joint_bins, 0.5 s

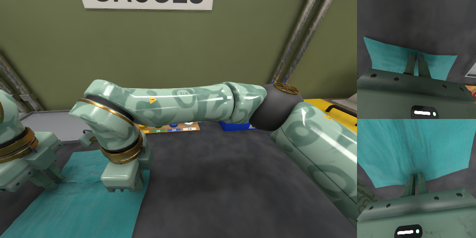R joints 123 -1 -84 99 -119 116 -22, 451 75 14, 0 -1 -100, 99 -11 0, 9. L joints 135 68 -98 128 141 -115 2, 474 288 14, 0 0 -100, 99 -10 0, 11. Torso joints 76. Base. Head -6 36. Camera 291 -9 317, 81 -8 -58, -10 -100 0

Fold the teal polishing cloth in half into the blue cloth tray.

128 128 128 129 127 128 129 6 128 128 128 129 128 128 128 22 128 128 128 128 128 128
